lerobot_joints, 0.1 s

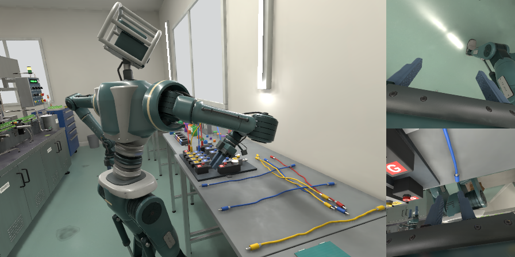R joints 61 61 -82 108 111 -87 75, 291 -212 941, -55 35 -75, -53 -85 -1, 29. L joints 72 104 -146 127 -150 35 -127, 89 404 791, 0 -2 -100, 0 -100 2, 110. Torso joints 473. Base. Camera -429 -783 1332, 70 67 -22, 68 -73 -6
{"right_j1.pos": 60.6, "right_j2.pos": 61.0, "right_j3.pos": -81.9, "right_j4.pos": 108.0, "right_j5.pos": 111.4, "right_j6.pos": -86.6, "right_j7.pos": 74.5, "right_grip.pos": 27, "left_j1.pos": 71.9, "left_j2.pos": 103.5, "left_j3.pos": -145.8, "left_j4.pos": 126.8, "left_j5.pos": -150.1, "left_j6.pos": 35.3, "left_j7.pos": -126.5, "left_grip.pos": 100, "t1.pos": 473.1, "forward.pos": 0.0, "left.pos": 0.0, "turn_left.pos": 0.0}

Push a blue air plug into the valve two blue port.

{"right_j1.pos": 56.2, "right_j2.pos": 62.3, "right_j3.pos": -82.6, "right_j4.pos": 103.8, "right_j5.pos": 115.2, "right_j6.pos": -86.1, "right_j7.pos": 68.9, "right_grip.pos": 27, "left_j1.pos": 71.9, "left_j2.pos": 103.5, "left_j3.pos": -145.8, "left_j4.pos": 126.8, "left_j5.pos": -150.1, "left_j6.pos": 35.3, "left_j7.pos": -126.5, "left_grip.pos": 100, "t1.pos": 473.2, "forward.pos": 0.0, "left.pos": 0.0, "turn_left.pos": 0.0}
